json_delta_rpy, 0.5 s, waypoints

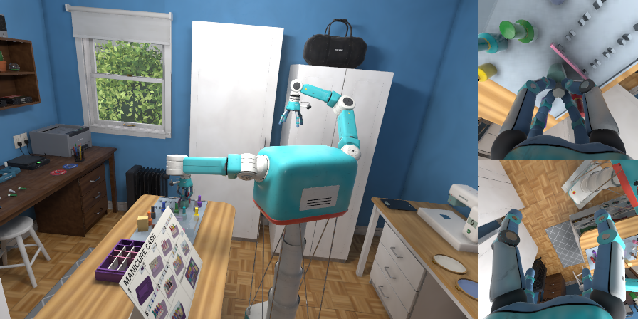R 394 -141 523, 0 0 -100, 0 100 0, 126, tips 0 -73 123, 72 0 123, 0 72 123, -72 0 123. L 443 467 76, 0 1 -100, 45 89 1, 16, tips 0 16 124, 15 0 124, 0 -13 124, -14 0 124. Base. Camera -978 747 824, 87 -37 -33, -36 -93 8

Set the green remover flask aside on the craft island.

{"right": {"position": {"x": 0.1, "y": 0.2, "z": 0.0}}, "left": {"position": {"x": -0.8, "y": -0.7, "z": 20.7}, "grip": 0.00, "thumb": {"thumb_x": 0.0, "thumb_y": -12.2, "thumb_z": -6.5}, "index": {"index_x": -17.7, "index_y": 0.0, "index_z": -10.2}, "middle": {"middle_x": 0.0, "middle_y": 18.4, "middle_z": -10.5}, "ring": {"ring_x": 17.3, "ring_y": 0.0, "ring_z": -10.3}}, "base": {"forward": 0.1, "left": 0.0, "turn_left": 0.0}}
